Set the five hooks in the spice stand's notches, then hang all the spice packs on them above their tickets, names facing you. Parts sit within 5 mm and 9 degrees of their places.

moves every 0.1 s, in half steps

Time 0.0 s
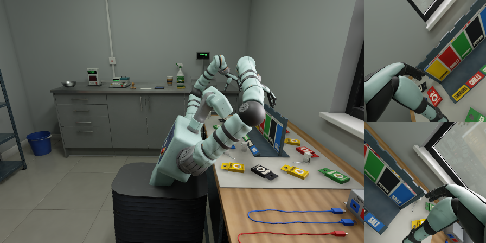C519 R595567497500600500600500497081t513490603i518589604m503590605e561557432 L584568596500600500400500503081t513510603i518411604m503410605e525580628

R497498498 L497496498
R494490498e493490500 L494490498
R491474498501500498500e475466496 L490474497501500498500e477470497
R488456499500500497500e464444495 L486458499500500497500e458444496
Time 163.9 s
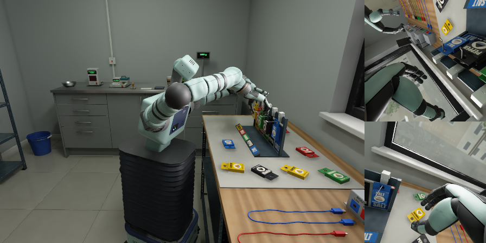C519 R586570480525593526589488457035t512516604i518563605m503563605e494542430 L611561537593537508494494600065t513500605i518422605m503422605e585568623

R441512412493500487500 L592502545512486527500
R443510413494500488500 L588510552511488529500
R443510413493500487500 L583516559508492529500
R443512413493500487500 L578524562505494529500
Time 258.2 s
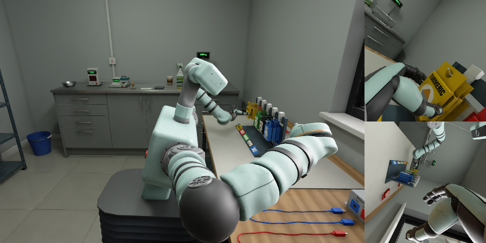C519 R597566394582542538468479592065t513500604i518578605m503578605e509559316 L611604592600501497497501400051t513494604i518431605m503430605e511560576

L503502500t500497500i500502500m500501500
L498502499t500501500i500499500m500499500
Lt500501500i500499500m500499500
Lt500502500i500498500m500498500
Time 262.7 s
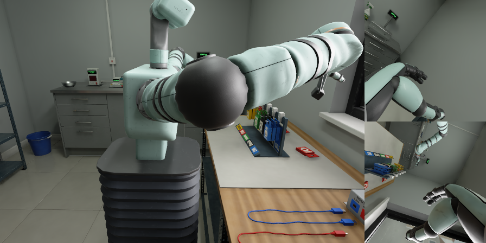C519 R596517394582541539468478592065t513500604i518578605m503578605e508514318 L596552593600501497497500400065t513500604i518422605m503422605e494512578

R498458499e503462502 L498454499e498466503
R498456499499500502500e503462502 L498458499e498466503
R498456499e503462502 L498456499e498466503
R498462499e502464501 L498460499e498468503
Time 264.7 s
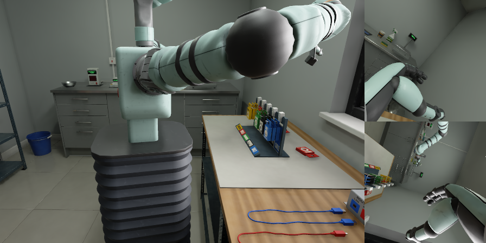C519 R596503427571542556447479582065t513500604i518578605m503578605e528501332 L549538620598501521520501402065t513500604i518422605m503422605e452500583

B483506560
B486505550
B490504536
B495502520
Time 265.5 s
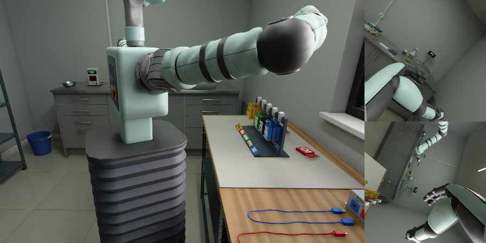C519 R591504455557542570431478569065t513500604i518578605m503578605e545501350 L505538634591502541541501409065t513500604i518422605m503422605e417500578

B498506558
B498507565
B497507567
B497507565
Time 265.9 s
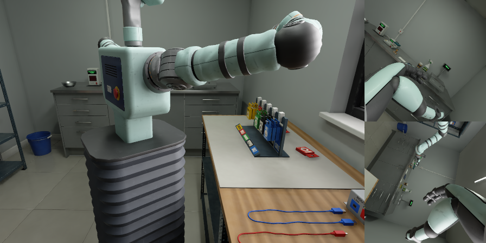C519 R585504483543542580419479555065t513500604i518578605m503578605e560501369 L467538642582501557557501418065t513500604i518422605m503422605e392500570

B498506558
B498505547
B498503533
B499501517
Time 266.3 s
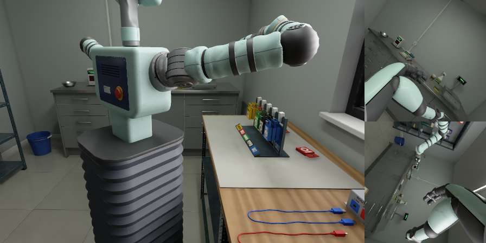C519 R578504501532542585412479543065t513500604i518578605m503578605e569501387 L439538643573502568568501427065t513500604i518422605m503422605e374500560

B501500510
B503499517
B504499533
B505498548
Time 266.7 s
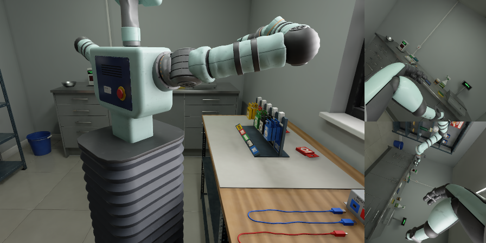C519 R575504510526542587410479537065t513500604i518578605m503578605e574501394 L427538641568501573573501432065t513500604i518422605m503422605e368500555

B507497559
B508497566
B508497568
B508497565
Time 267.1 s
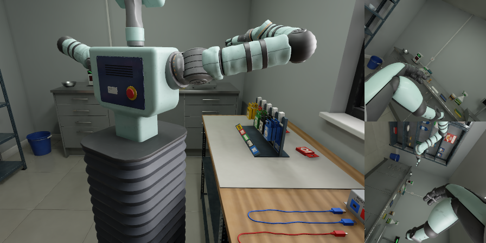C519 R566504534508542590404479519065t513500604i518578605m503578605e587501420 L395538634553502585585501447065t513500604i518422605m503422605e354500538

B507498559
B505498548
B504499534
B502499518
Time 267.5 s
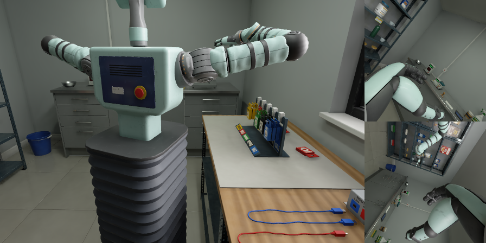C519 R555504550495542590402479504065t513500604i518578605m503578605e593501440 L371538624540502592592501460065t513500604i518422605m503422605e345500523

B501498510
B502494517
B505489532
B508484547
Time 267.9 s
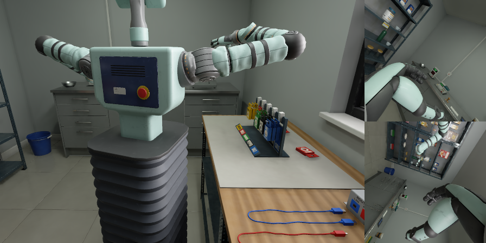C519 R551503555489542590402479498065t513500604i518578605m503578605e597501449 L363538618534501594594500466065t513500604i518422605m503422605e344500516

B509480559
B510477566
B511477567
B511478564
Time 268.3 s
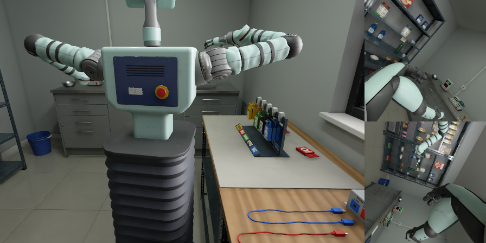C519 R544504570475542587404479482065t513500604i518578605m503578605e607501475 L348538600518501598598501482065t513500604i518422605m503422605e346500493

B509480558
B507484547
B505490531
B502495514
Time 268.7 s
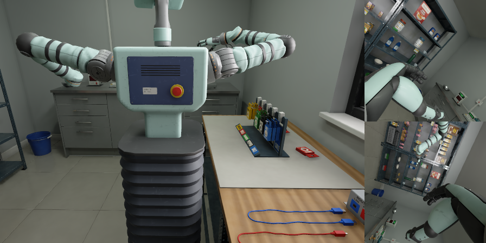C519 R534504583460542581408478466065t513500604i518578605m503578605e611501496 L336538580501502600600501499065t513500604i518422605m503422605e350500476

hold
hold
hold
hold
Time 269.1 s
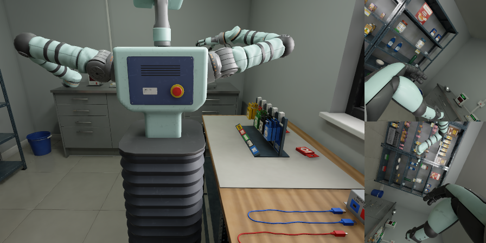C519 R533503583460542581408479466065t513500604i518578605m503578605e611501497 L334538579501501600600501499065t513500604i518422605m503422605e350500476

hold
hold
hold
hold
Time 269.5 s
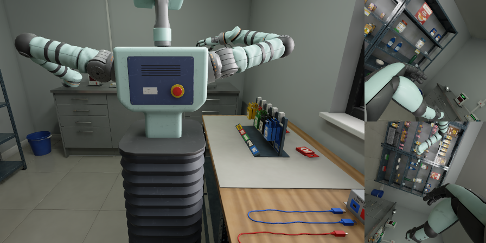C519 R533504583460542581408479466065t513500604i518578605m503578605e611501497 L335538579501502600600501499065t513500604i518422605m503422605e350500476

hold
R510506490496502502500t500499500i500502500m500501500
R522516484489506504500t500495500i500505500m500505500
R538528476481510508500i500505500
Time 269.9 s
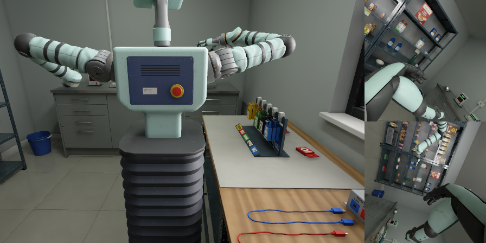C519 R534505582461544581408477468067t513500604i518579605m503579605e612501494 L334538579501501600600501499065t513500604i518422605m503422605e350500476

R552538469476512509500
R558542464471516511500
R558544464470518513500
R557546465470518513500
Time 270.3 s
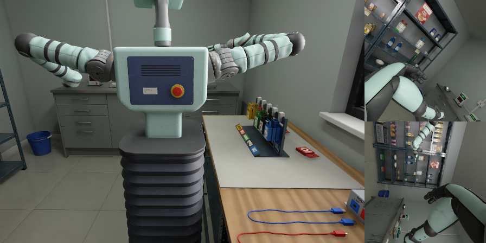C519 R547516575466557574408463486076t513495604i518583605m503583605e614498482 L335538579501501600600501499065t513500604i518422605m503422605e350500476

R556544467471520511500
R553542467471522511500
R553542467471522511500
R552540469473522512500
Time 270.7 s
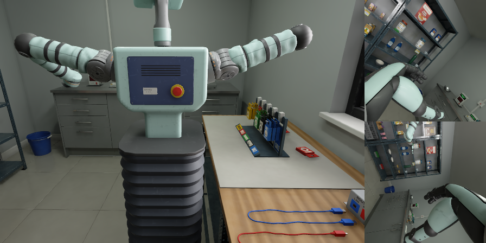C519 R558525569471568567411455506076t513495604i518583605m503583605e613492470 L335538579501501600600501499065t513500604i518422605m503422605e350500476

R552540469473522512500
R552540469473522512500
R550538471475524513500
R549538472476526512500
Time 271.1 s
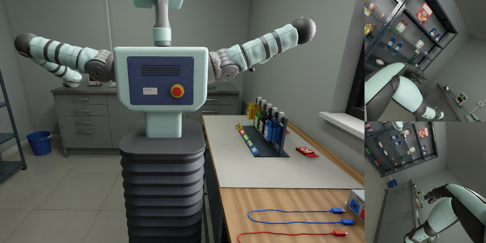C519 R570536561474579555420450534076t513495604i518583605m503583605e611487464 L335538579501501600600501499065t513500604i518422605m503422605e350500476

R547538471476526512500
R547538471477526513500
R549538472477526513500
R549538472479528511500
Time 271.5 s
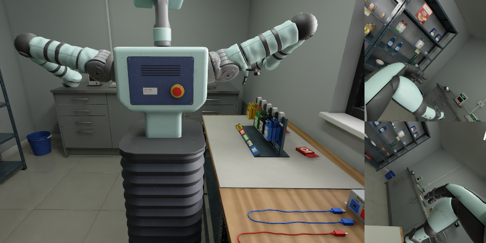C519 R580544556476585547432450554076t513495604i518583605m503583605e609484460 L335538579501501600600501499065t513500604i518422605m503422605e350500476

R547538471479528511500
R547536471480528513500
R550538471480528513500
R552536469480528513500
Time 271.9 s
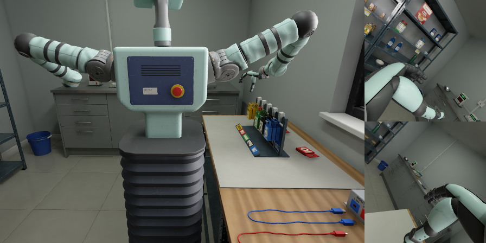C519 R590553549476589539451455575076t513495604i518583605m503583605e608482458 L335538579501501600600501499065t513500604i518422605m503422605e350500476

R553534470480530513500
R554530469481530511500e497500490
R556526467483530512500
R558522467484532511500
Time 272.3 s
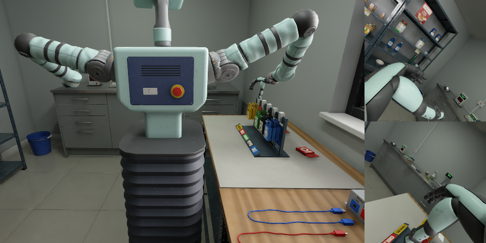C519 R604561541475592530477464590076t513495604i518583605m503583605e607482456 L335538579501501600600501499065t513500604i518422605m503422605e350500476

R561518463484532511500
R562512462486532512500
R565510461486532512500
R566510460487532510500
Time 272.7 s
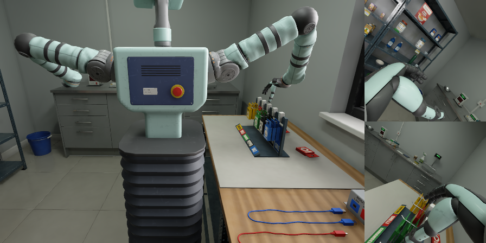C519 R618565533473593526503473596076t513495604i518583605m503583605e606480455 L335538579501501600600501499065t513500604i518422605m503422605e350500476

R566514460487534510500
R565522461488534509500
R565528461488534509500
R564536463490536507500
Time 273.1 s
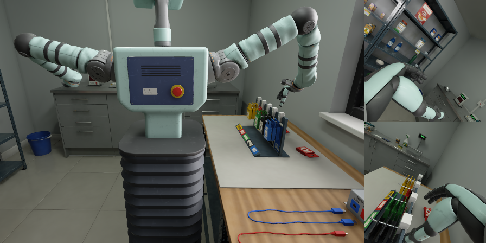C519 R632570524473593525529484594076t513495604i518583605m503583605e606480456 L335538579501501600600501499065t513500604i518422605m503422605e350500476

R560546465491536506500
R557554465491536506500
R553558467492536507500
R547564471494536505500
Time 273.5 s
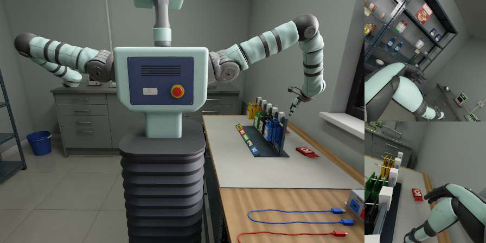C519 R645582517474593526554492583076t513495604i518583605m503583605e610486459 L335538579501501600600501499065t513500604i518422605m503422605e350500476

R543570473495536504500
R542576474495536504500
R542578474496538502500
R541580473497538500500
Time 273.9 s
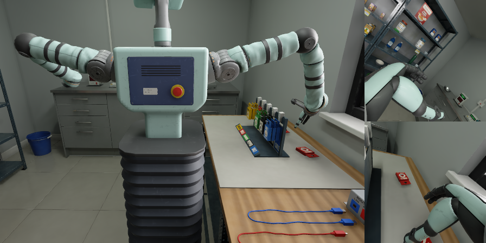C519 R655598511478593530575497565076t513495604i518583605m503583605e615497465 L335538579501501600600501499065t513500604i518422605m503422605e350500476

R539580475498538499500
R537578478498532499500
R530570480498526499500
R518554486500518497500
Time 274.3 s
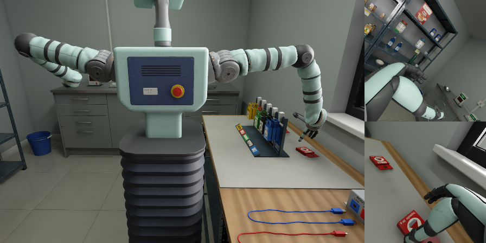C519 R663615506485593533589498546076t513495604i518583605m503583605e618512471 L335538579501501600600501499065t513500604i518422605m503422605e350500476

R509536494500510497500
R502516497
R500502500
hold
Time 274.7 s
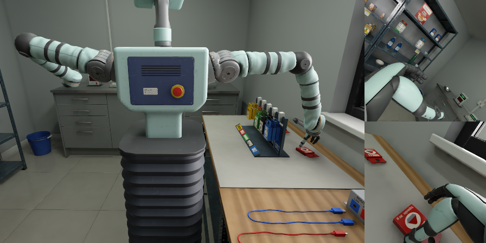C519 R665620505488593534591497542076t513495604i518583605m503583605e618516473 L335538579501501600600501499065t513500604i518422605m503422605e350500476

hold
hold
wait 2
R502498501
hold
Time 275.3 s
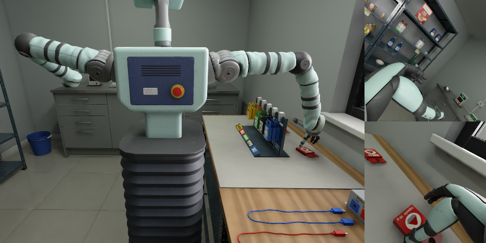C519 R665621506488593534591497542076t513495604i518583605m503583605e618517473 L335538579501501600600501499065t513500604i518422605m503422605e350500476

hold
R498496499
hold
R498500499
R498508499e500512510
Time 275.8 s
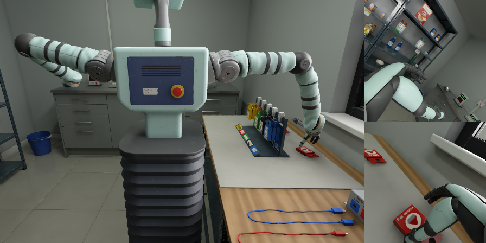C519 R665621506488593534591497542076t513495604i518583605m503583605e618517473 L335538579501501600600501499065t513500604i518422605m503422605e350500476

R500518500
R499526502500502500500
R497532500t500505500i500495500m500495500
R498528499
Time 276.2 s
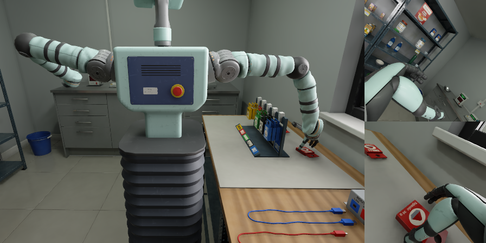C519 R664627506488593534591497541074t513496605i518582605m503582605e618523476 L335538579501501600600501499065t513500604i518422605m503422605e350500476

R498520499t500505500i500495500m500495500
R498512499t500505500i500495500m500495500
R500504500t500505500i500495500m500495500
R500500500t500505500i500495500m500495500
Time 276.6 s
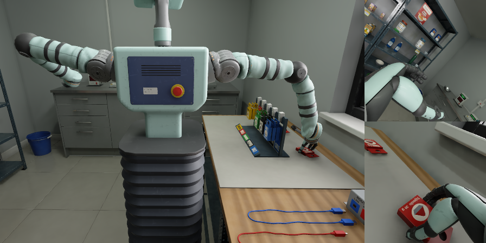C519 R664630506488593534591497541060t513503605i518575605m503576605e617526477 L335538579501501600600501499065t513500604i518422605m503422605e350500476

Rt500505500i500495500m500495500
Rt500501500i500499500m500495500
Rt500499500m500495500
Ri500501500m500495500
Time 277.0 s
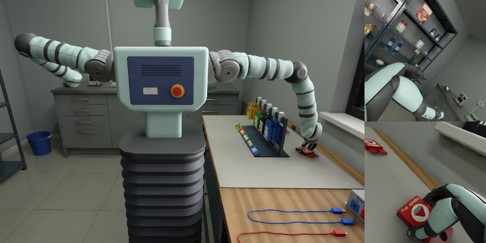C519 R664630506488593534591497541055t513504604i518574605m503570605e617526477 L335538579501501600600501499065t513500604i518422605m503422605e350500476

Rt500504500i500498500m500501500
Rt500510500i500495500m500499500
Rt500515500i500492500m500498500
Ri500492500m500496500
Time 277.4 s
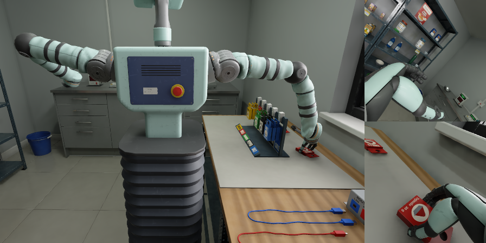C519 R664630506488593534591497541053t513506605i518573605m503570605e617526477 L335538579501501600600501499065t513500604i518422605m503422605e350500476

Rt501513499i499491500m500494499
hold
hold
Rm500495499e500502507
Re497502520
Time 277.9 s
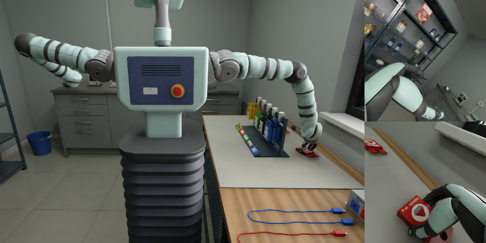C519 R664630506488593534591497541052t513507604i517572605m503570605e617526477 L335538579501501600600501499065t513500604i518422605m503422605e350500476

Re495500526
Re495504529
Re494506531
R500494500e494502528
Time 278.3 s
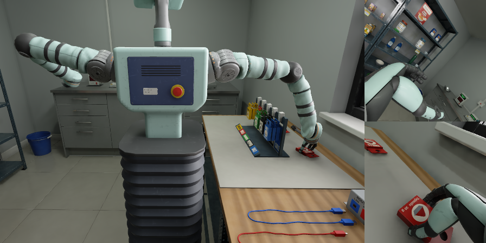C519 R664630506488593534591497541052t513507604i517572605m503570605e616527483 L335538579501501600600501499065t513500604i518422605m503422605e350500476

R500484500e495488519
R498472499e500472507
R494454501503500502500
R490434507506502505500
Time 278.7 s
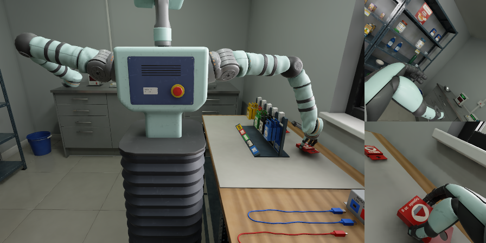C519 R664625506488593535591497541052t513507604i517572605m503570605e616522485 L335538579501501600600501499065t513500604i518422605m503422605e350500476

R482418514511504506500
R474410521514504508500
R468406528517504508500
R463406535518504509500
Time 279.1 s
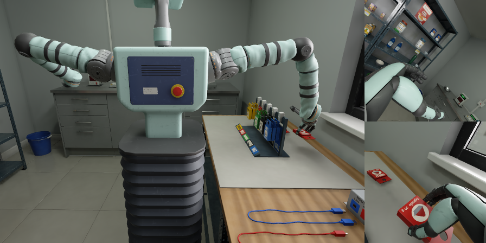C519 R658604512484588545593498537052t513507604i517572605m503570605e616504472 L335538579501501600600501499065t513500604i518422605m503422605e350500476

R460410535517500508500
R463414535509494504500
R468418531499486502500
R474420528491478498500
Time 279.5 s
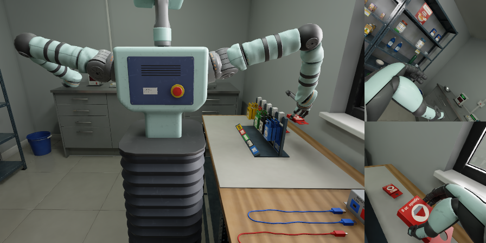C519 R651587519479586547591499542052t513507604i517572605m503570605e612493455 L335538579501501600600501499065t513500604i518422605m503422605e350500476

R477424527485474493500
R475432529482472491500t500513499i501491499
R470442533479470491500
R465454536479470491500
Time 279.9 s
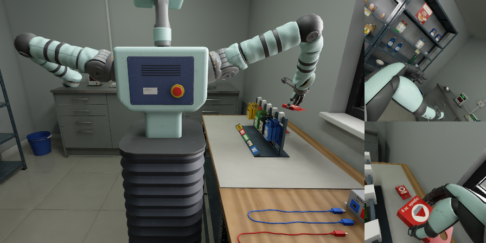C519 R645573525477593528580501561052t512506604i518571605m503569605e608486450 L335538579501501600600501499065t513500604i518422605m503422605e350500476

R461464541480470490500
R457472543481470488500
R457480543480472487500
R457484543481474485500
